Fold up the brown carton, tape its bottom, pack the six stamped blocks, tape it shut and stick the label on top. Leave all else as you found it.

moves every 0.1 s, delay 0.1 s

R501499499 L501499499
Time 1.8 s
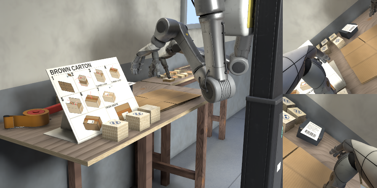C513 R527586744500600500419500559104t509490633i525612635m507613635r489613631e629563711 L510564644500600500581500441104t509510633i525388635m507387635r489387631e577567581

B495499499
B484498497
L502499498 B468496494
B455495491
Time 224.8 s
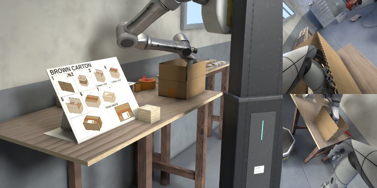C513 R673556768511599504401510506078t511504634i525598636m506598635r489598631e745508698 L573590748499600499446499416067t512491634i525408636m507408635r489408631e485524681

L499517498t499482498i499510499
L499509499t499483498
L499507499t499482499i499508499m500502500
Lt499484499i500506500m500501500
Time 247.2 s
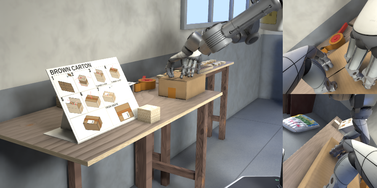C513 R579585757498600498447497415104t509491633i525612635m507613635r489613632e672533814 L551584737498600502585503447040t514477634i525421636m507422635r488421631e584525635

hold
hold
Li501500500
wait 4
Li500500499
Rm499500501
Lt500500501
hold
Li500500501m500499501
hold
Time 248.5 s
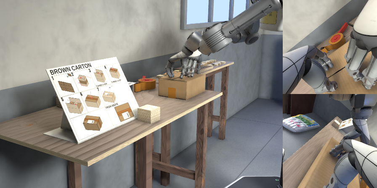C513 R579585757498600498447497415104t509491633i525612635m506613635r489613632e672533814 L551584737498600501585502447040t514477635i525421635m506422635r488421631e584525635

hold
R501505499m500500501 Lt500501500
Li499501500
Rt501507503i500497501m500499501r500499500 Lt500501499
R503501502t501509502i500493501m500495501r500496500 L499504500500501500500
R506496506t502512501i500490500m500492500r500492500 L497504501500502500500
R510487512t502511500i500490500m500488500r500490500e509487509
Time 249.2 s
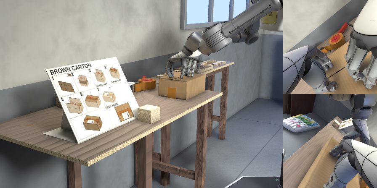C513 R580585757498600498447498415101t509494634i525608636m506613636r489611632e672533814 L551584738498600502584503446040t514478634i524422636m506422635r488421631e584525635

R512479517t501508499i500490499m500490499r500490500e512481512 L499504499500501500500t500498500
R503478520500503499500t501507500i500490500m500490500r500490500e506482512 Lt501496500i501498500m500498500
R489481521500507499500t501509500i500490500m500490500r500490500e497490508
R472484523500512499500t501505500i500494500m500490500r500489500 Lt501496500i501498500m501498500
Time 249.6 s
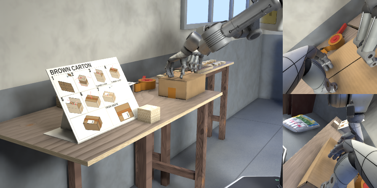C513 R583578764499600499445498416073t511507634i525594635m506598635r489598632e676526819 L551584738498600502583502445041t514480634i524423635m506422635r488421631e584524635

R459486524500516500500t501503500i500495500m500495500r500496500 Lt500497500
R453487525501517500500t501503500m500495500r500496500 Lt500494500i500502500m500501500
R452488525501518500500t500504500i500497500m500499500 Lt501490499i500504500m500502500
R452490525501518500500t501516498i499491499m500495499r500497500 Lt501489498i499505499
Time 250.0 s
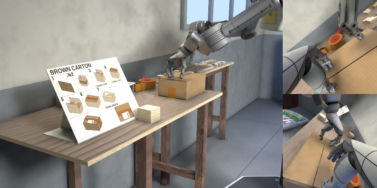C513 R567572775500600499429499429059t512513634i525587635m506589635r489589632e667526819 L551584738499600502583502445042t514480634i525423635m507421635r488421631e584524635

R452494525501518501500t500501500i499500500m500498500 Lt501490499i500504500m500502500
R452499526501519501500i500503500 Lt500496500i500501500
R452505525501519501500e465515484 Lt499500500i500499500m500499500
R454513524501519501500 Lt499501500i500498500
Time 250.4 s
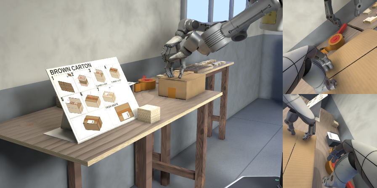C513 R546570786500600499413500451051t513518634i524585635m506586635r489587632e652529817 L550584738498600502583502445031t515472633i525425635m507424635r488421631e584524635

R455518523501518501500 Lt499502500
R455521523501518501500 Lt499503501
R456523523502518501500 Li500498501
R457524522502518501500 Lt499504501
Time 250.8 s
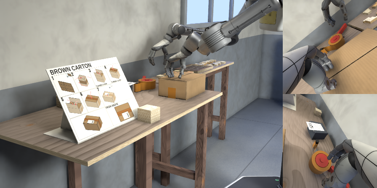C513 R526577796500600498403500476054t513516634i525586635m506586635r489587632e637534808 L550584738498600502583502445032t515472633i525425635m507423635r488421631e584524635

R458524522502518501500 Lm500499501
R465520518502515501500 Li500497500
R475514512502511501500
R487507506
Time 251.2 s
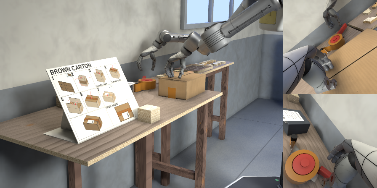C513 R509587806501600498400501500054t513516634i525587635m506586635r489587632e621536798 L550584738498600502583503445033t515472633i524425635m507422635r488421631e584524635

R496502501502502501500
R501500499
hold
hold
